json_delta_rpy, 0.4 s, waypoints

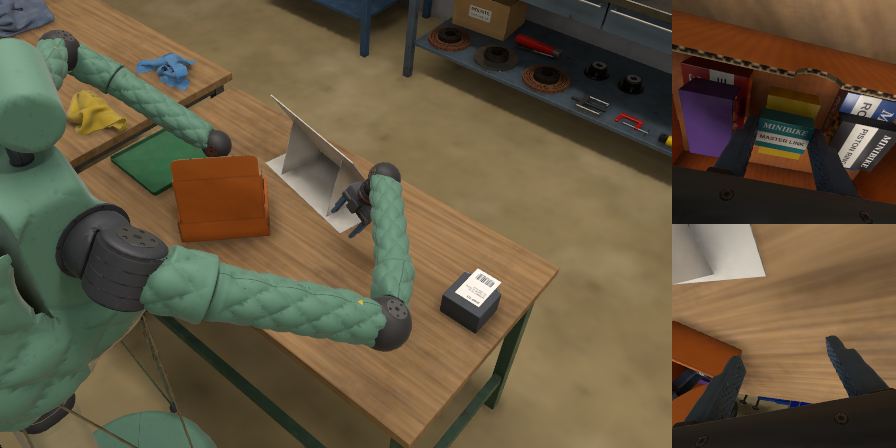R 777 -173 895, -29 42 -86, -19 -91 -38, 80. L 633 196 826, -15 -16 -98, 74 -67 0, 48. Base. Camera -254 -1037 2251, 53 46 -71, 66 -75 1

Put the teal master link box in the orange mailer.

{"right": {"position": {"x": -0.4, "y": -0.1, "z": 0.2}, "rotation": {"roll": -0.1, "pitch": 0.0, "yaw": 0.0}}, "left": {"position": {"x": 0.0, "y": 0.2, "z": -2.6}, "rotation": {"roll": 0.0, "pitch": -0.1, "yaw": 0.0}, "grip": 0.35}}
